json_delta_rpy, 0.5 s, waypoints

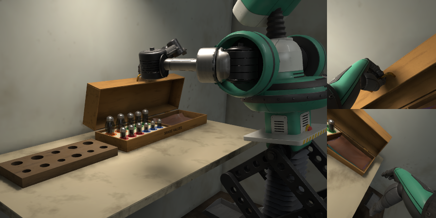R 436 -358 979, 1 0 -100, 99 10 1, 96, tips 15 -12 123, 21 103 125, 4 106 125, -13 107 121, -28 102 104. L 669 13 1039, 40 4 -92, -91 -8 -40, 0, tips 15 -43 124, 21 -52 124, 4 -49 123, -12 -49 122, -28 -56 110. Base. Camera -437 1054 1209, 67 -71 -21, -72 -69 2

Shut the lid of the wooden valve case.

{"right": {"position": {"x": -0.4, "y": -0.1, "z": -0.6}, "rotation": {"roll": 0.3, "pitch": 0.2, "yaw": -0.2}, "thumb": {"thumb_x": -0.1, "thumb_y": 0.3, "thumb_z": 0.5}, "index": {"index_x": 0.1, "index_y": 3.1, "index_z": -1.2}, "middle": {"middle_x": 0.1, "middle_y": 0.2, "middle_z": 0.0}, "ring": {"ring_x": 0.1, "ring_y": 0.2, "ring_z": -0.1}, "little": {"little_x": -0.6, "little_y": 2.6, "little_z": -1.6}}, "left": {"position": {"x": -49.6, "y": -6.1, "z": -10.0}, "rotation": {"roll": 0.0, "pitch": -4.4, "yaw": 0.5}, "thumb": {"thumb_x": 2.4, "thumb_y": -19.4, "thumb_z": -8.4}, "index": {"index_x": -0.3, "index_y": 7.2, "index_z": -3.1}, "middle": {"middle_x": 0.3, "middle_y": 2.4, "middle_z": -1.3}, "ring": {"ring_x": 0.2, "ring_y": 3.4, "ring_z": -2.0}, "little": {"little_x": 1.3, "little_y": 4.8, "little_z": -1.4}}, "base": {"forward": 0.1, "left": -0.5, "turn_left": 0.0}}
